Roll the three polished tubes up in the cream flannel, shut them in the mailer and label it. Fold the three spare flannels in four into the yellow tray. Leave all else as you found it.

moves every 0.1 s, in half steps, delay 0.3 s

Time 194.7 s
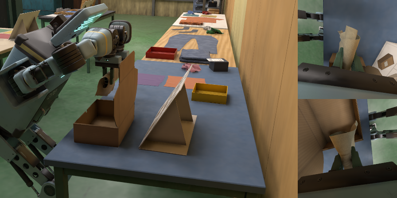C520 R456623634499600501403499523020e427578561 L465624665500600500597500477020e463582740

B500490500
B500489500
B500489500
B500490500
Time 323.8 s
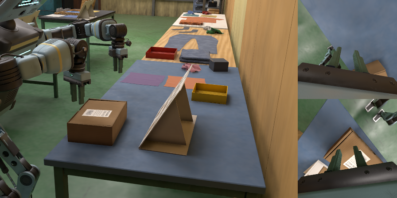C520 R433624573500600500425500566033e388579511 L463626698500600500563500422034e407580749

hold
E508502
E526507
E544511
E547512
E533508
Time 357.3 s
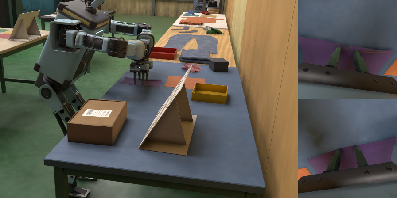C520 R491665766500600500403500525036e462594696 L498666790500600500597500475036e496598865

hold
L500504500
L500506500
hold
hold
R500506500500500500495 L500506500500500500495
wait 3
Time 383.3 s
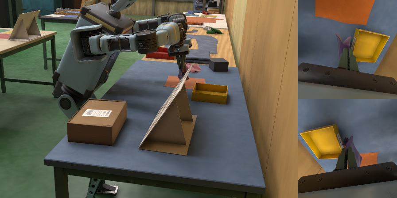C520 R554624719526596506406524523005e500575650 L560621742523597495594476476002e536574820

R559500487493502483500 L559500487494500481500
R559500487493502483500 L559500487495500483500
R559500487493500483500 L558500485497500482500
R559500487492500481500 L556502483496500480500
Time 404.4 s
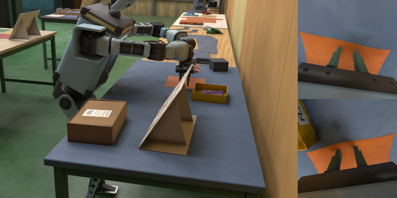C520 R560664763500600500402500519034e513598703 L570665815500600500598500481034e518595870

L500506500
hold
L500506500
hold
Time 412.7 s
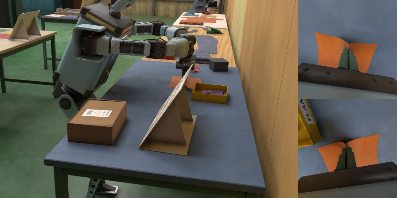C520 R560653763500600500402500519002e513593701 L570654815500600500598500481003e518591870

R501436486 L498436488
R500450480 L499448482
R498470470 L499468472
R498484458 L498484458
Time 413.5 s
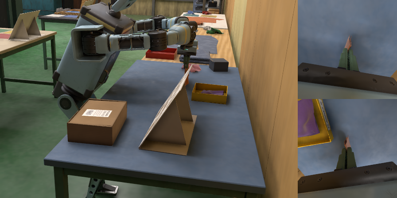C520 R560633752500600500402500519002e513582690 L570633804500600499598500481003e522583864

R493498420e484492428 L495498421
R494500426 L495498428
R496500434 L496500436
R497502440 L497502442
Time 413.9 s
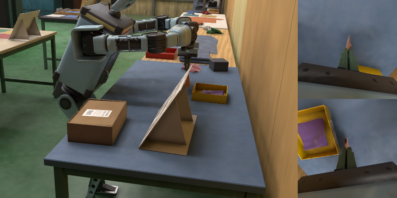C520 R559632734500600500402500519002e511581673 L569632786500600500598500481003e529581852

R496502444 L496502446
R496502448 L496502448
R497502450 L497504452
R495504450 L495504454
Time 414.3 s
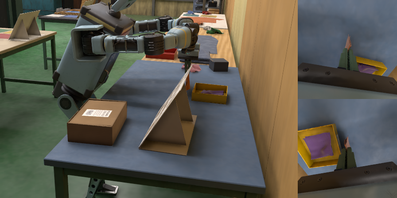C520 R558632720500600500402500519002e507582662 L568632772500600500598500481003e533581841

R495506452 L495506454e508494458
R496506458 L497506460
R497504474 L498504476
hold
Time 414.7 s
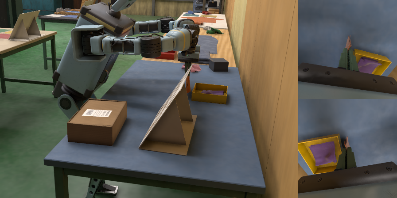C520 R558633709500600500402500519002e503583654 L567633761500600500598500481003e535581831

hold
hold
hold
hold
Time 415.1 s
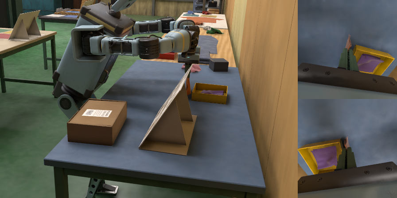C520 R557633706500600500402500519002e502583651 L567634758500600499598500481003e536581829

R486518503499498494500e491500485 L487518505501500494500
R471538506498498488500 L473538507500500488500
R463540507497500484500 L465542509497500486500
R463536507497500484500 L463536509497500484500
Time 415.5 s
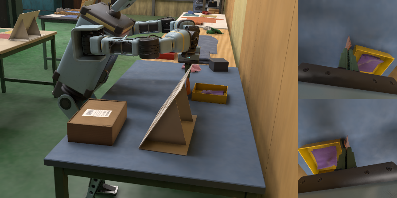C520 R556635706502600500402502519002e502583650 L566635759502600500598498481003e536581830

R461534507497500484500 L461534509497500484500
R459534508497500484500 L459534510497500484500
R457536508497500482500 L457536510497500482500
R453540509496500480500 L455538510496500480500
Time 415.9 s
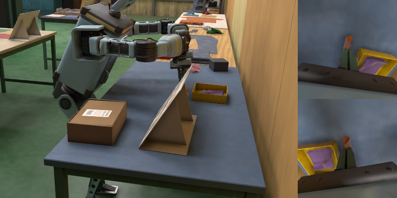C520 R548643708514599498403514518002e498587644 L558644760514599498597486481003e535585836

R452540507496500480500 L453540511496500480500
R453538509496500480500e492516491 L453538511496498480500e498516511
R455538508496500480500e495518497 L457538510496498480500e499518504
R456538506496500480500e498524500 L459538510496500480500e500524500
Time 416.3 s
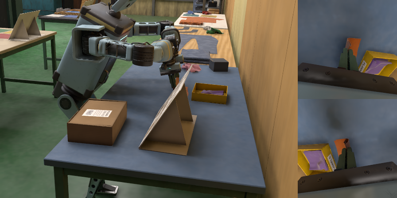C520 R538652710528596495406529518002e495591641 L548652762528596495594471482003e533589841

R460536505496500480500 L461536509496500480500
R462530505496500480500 L463532509496500480500
R465522507497500482500 L465522509497500482500
R471516506495500487500 L471516508497500486500
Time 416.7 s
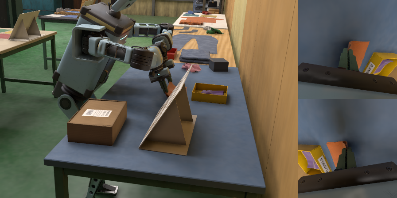C520 R529660712543590493412544517002e494596640 L538660764543590491589457483002e533594841

R482510501497502493500 L485508505500500492500
L494504503
hold
hold
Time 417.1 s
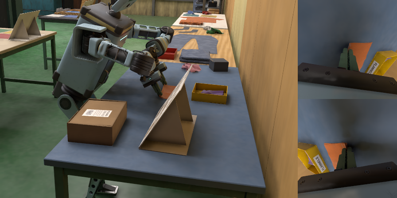C520 R522664713552585491417553516002e495601642 L532664765552585489583447484002e533599839

R504498497498500500513 L504498501502500500513
R506496497498500500514 L506496501502500500514
R502492500 L502492500
R496490501 L496490501
R490486502 L490486502
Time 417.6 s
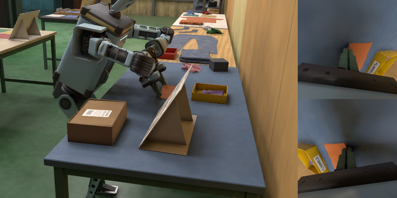C520 R523663713552585490417553516011e495601642 L532664765552585490583447484015e533599839

R486482503500500502508 L488482502500500500508
R487476505502500510500 L486476503501500508500
R488468502503500518506 L486468503503500518506
R488456502504500520500 L488456502504500522500e500458510
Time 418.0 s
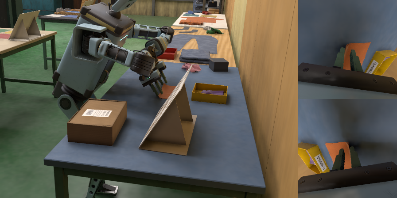C520 R521661713552585490417553516023e495600642 L531661765552585490583447484023e534598839

R488452502504500520500 L488452502504500520500
R492468501503500514500e497472496 L492468501502500512500
Re500484498 L498490500
hold
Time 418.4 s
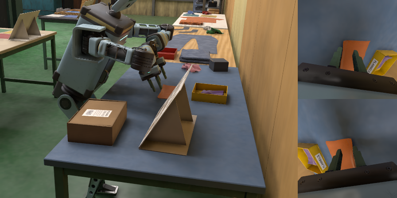C520 R518653714541591492411542517030e495593640 L528653766541591492589458483030e533590841

hold
R499496504503508504503 L515496495503508504503
R495496507503518507505 L526496489504518509505
R495498507504522509500 L532496488504522511500
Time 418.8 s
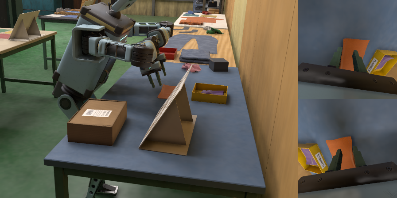C520 R518650714537593493409538517030e495591640 L528651766538592492591462483030e533589841

R495498507504522509500 L530498488504522509500
R496496509504520509500 L528498487504520509500
R496498509504520509505 L526498485506520509505
R496498511506522509500 L526498485506522509500
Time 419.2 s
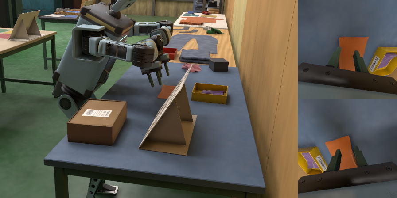C520 R517649715531595491410532530035e497592643 L533650764530595491590468470035e533588843

R496500511506522511500 L526498485504522509500
R496500511504520511500 L524498485504520509500
R498500511504520509505 L520500486504520509504
R498500511504520509500 L518500486504520509500
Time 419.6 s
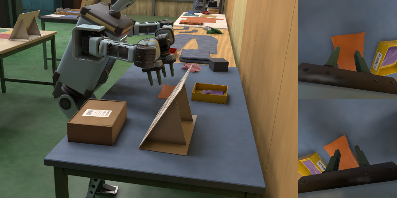C520 R516649717522597491414524546040e499593645 L539649761522597490586476454040e533587842

R500500510504522509500 L518500486504520509500
R502500512505522507500 L517500485505522507500
R503500514505522503504 L517500485505522503505e505492475
R503502514504522501500 L517502483504522501500
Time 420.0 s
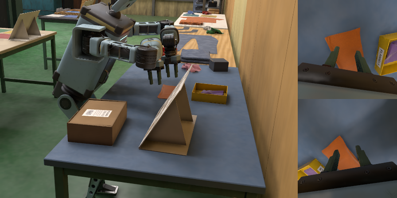C520 R515649720513599491421516559045e500594648 L544649758513599491579484441044e534587839

R503502516505520503500 L517502483505522503500
R505502515505520503500 L517502481505522503500
R507502517505522503504 L516502479502522502504
R507504517505522503500 L514504479502520502500
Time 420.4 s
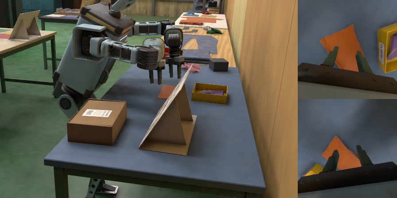C520 R515649723508599493432511572049e501596650 L547650754508599493568489427049e535586833

R507504517504522501500 L512504479505520503500
R507504517504522501500e506500511 L512504479505522503500
R509504517505522503504 L510504480505522503504
R509504517505522503500 L507504480504522501500
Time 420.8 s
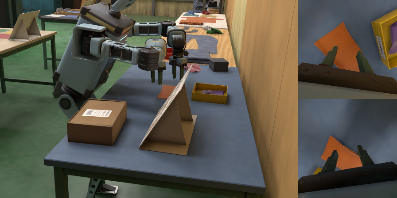C520 R517649726504600495445507583053e503597653 L551650750505600495556493417053e536587827

R509504515505522503500 L505504481504522501500
R509504515504520501500 L503504483505522503500
R509506515504520501504 L501504484503522504504
R507506515502522502500 L499504486502522502500
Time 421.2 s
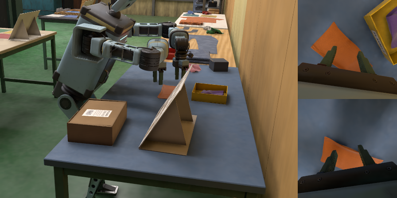C520 R519650730502600498460503591057e504598655 L553651745502600498540497409057e537588820

R508504513500524502500 L497504486500522500500
R510504512500522500500 L497506486500522498500e500496488
R510506512502522498503 L497506486500522498503
R510508512502522500500 L497506486500522500500
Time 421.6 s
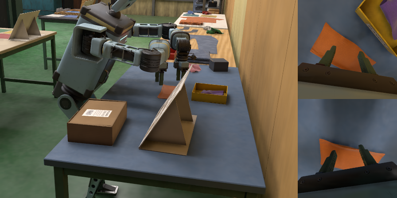C520 R521651733500600500475500597061e505600658 L553652742500600500524500403061e537589816

R510508512500522500500 L497508486500522500500
R510508512500522500500 L497508486500522500500
R510508510500522500504 L495508487500522500504
R510508510500522500500 L496508489500522500500
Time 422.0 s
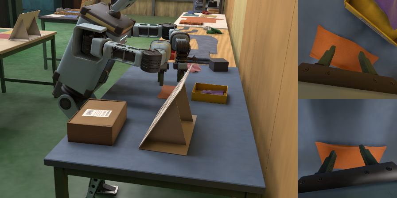C520 R523653736500600500493500600064e506602661 L552653739500600500507500400064e537589813

R510508508500522500500 L496508489500520500500
R507504505e503496506 L499506492498512500500
R502502502500504498500 L500502498
L500500502500500500500
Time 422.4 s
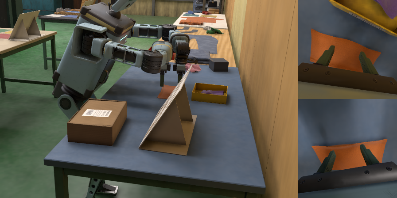C520 R525655738500600500510500600068e507603663 L552655736500600500490500400068e537591810

hold
R500502500 L500502500
R502518500 L502518500500502500500
R504534501500502500500 L502534502
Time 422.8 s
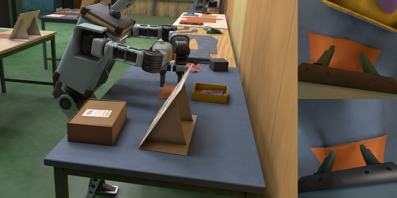C520 R526655739501600500514500599068e507602664 L551656735500600500487500401068e537591810

R504538501 L502538502500502500500
R502532502500502500500 L502532500e499510496
R500524500 L502524500
R500518500 L500516500
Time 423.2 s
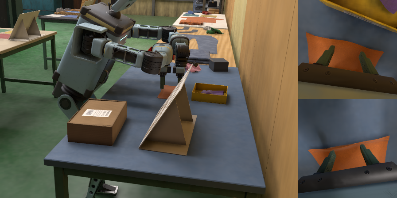C520 R526660739501600500515500599068e507606664 L552661736500600500486500401068e537594810

R500514500 L500514500
R500510500 L500510500
R500506500 L500506500
hold
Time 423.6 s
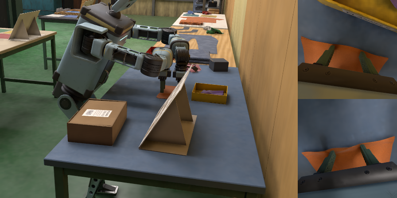C520 R527665739501600500515500599068e506608664 L552666736500600500485500401068e536596809

hold
hold
R500504498500500502493 L500506500500500500492
hold
R500504500
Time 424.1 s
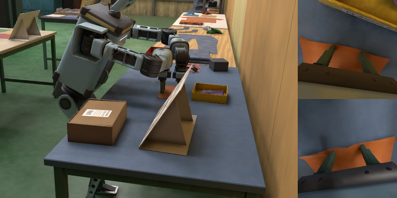C520 R527666739501600500515500599068e506608664 L552666736500600500485500401069e536596809

hold
R500504500500500500495 L500504502500500500496
hold
hold
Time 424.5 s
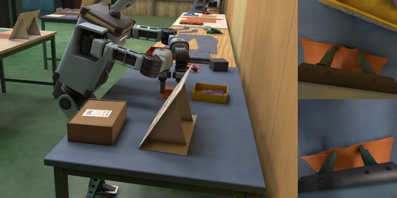C520 R526666739500600500515500599061e506609664 L552666735500600500485500401061e536596809

hold
R500504498498500500494 L500506502500500500494
hold
hold
hold
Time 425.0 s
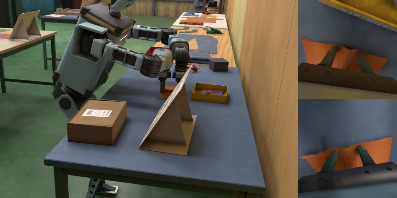C520 R526666739500600500515500599051e506608664 L552666736501600500485500401051e536596809

R500504500500500500495 L500506500500500502495
hold
hold
hold
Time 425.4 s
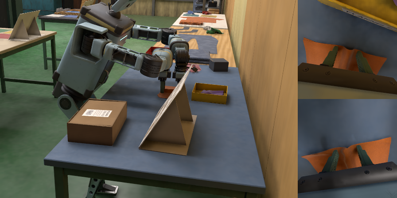C520 R526666739501600500515500599046e506608664 L552666736501600500485500401046e536596809

R500504498500500502494 L500506500500500500494
hold
hold
hold
R500504498498500500495 L500506502500500500494
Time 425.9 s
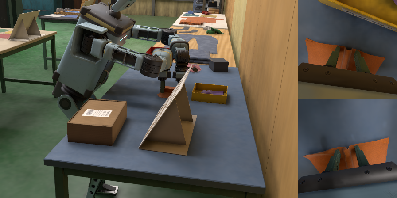C520 R526666739500600500515500599040e506609664 L552666736500600500485500401040e536596809

hold
R500504500500500500500
hold
hold
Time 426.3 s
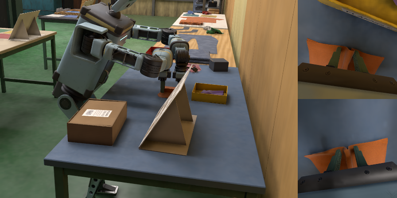C520 R526666739501600500515500599035e506608664 L552666736500600500485500401034e536596809

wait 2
R500504500500500500494 L500506500500500500495
hold
R500504498500500502490
hold
R500504498500500500504 L500506502500500500495
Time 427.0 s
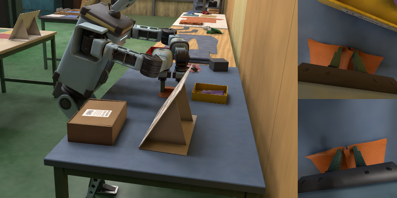C520 R526666739501600500515500599029e506609664 L552666736500600500485500401029e536596809

hold
hold
hold
R500504500498500500494 L502506500500500502494
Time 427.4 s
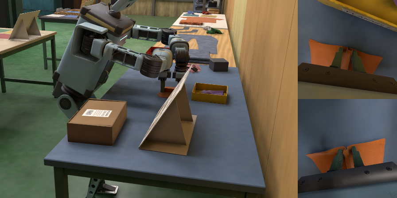C520 R526666739501600501515499599025e506609664 L552666736501600500485500401025e536596809

hold
L500506500500500500500
hold
R500504498500500502495 L500506502500500500495
hold
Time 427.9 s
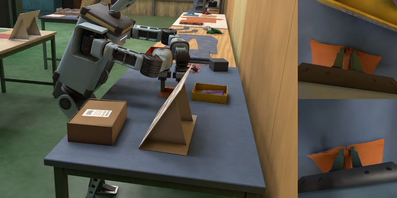C520 R526666739501600500515500599019e506609664 L552666736500600500485500401019e536596809

hold
hold
R500504500500500500495 L500506500500500500495
hold
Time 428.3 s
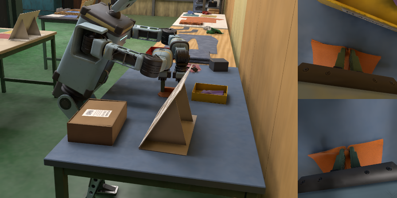C520 R526666739500600500515500599014e506609664 L552666736500600500485500401014e536596809

R500504498
hold
R500504498500500500495 L500506500500500500495
R500504498500500500495
hold
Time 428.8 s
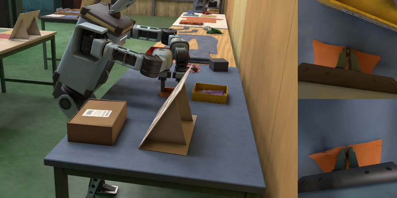C520 R527666739501600500515500599009e506609664 L552666736500600500485500401009e536596809

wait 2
R500504500498500502490
hold
R500504500500500500500
hold
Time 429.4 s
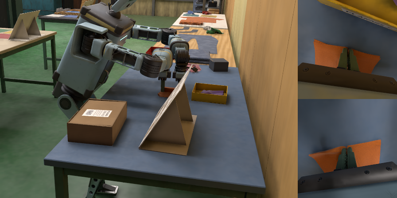C520 R527666739501600500515499599004e506609664 L552666736500600500484500401004e536596809

hold
R500500500 L502500500
R500494500 L502494500500498500500
R498484500500498500500 L500484500
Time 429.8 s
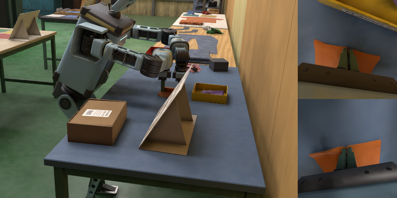C520 R527666739501600500515500599003e506609664 L552666736500600500484500401004e536596809

R498474500 L500474500500498500500
R500464500 L500464500
R500454500e506470499 L500454500
R500444500e506462501 L500444500
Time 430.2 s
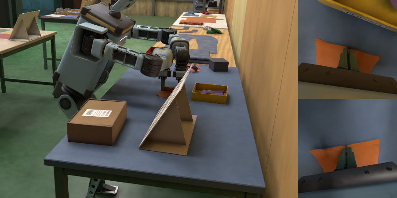C520 R527662739501600500514500599003e506607664 L552663736500600500486500401004e537594810

R500440500500498502500 L500438502
R500438498500494502500 L502436502500494500500
R501440496498490500500 L503442504500490500500e500464500
R503446495498488500500 L503448506500488500500
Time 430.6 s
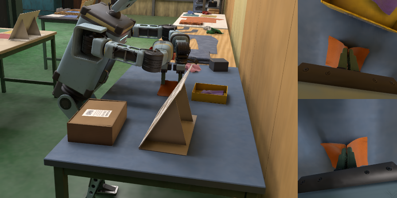C520 R527650739500600500514500599003e508600664 L552651736500600500486500401004e537588811

R505456493500488500500 L503456506500488500500
R506470491500484500500 L505468505500484500500
R506480491498478500500 L505480505500478500500
R508486488496476501500 L507486505498476500500
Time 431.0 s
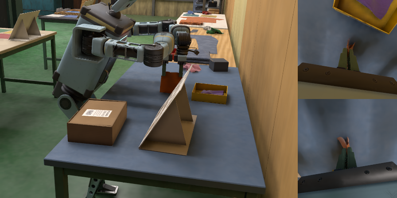C520 R527639738500600500506500600003e508595664 L552640736500600499493499400004e537583812

R508488486496476499500 L507488505496476499500
R510488486498476498500 L505488507498476498500
R512490486498476498500 L505490507498476498500
R513492483498476500500 L507492505498476500500
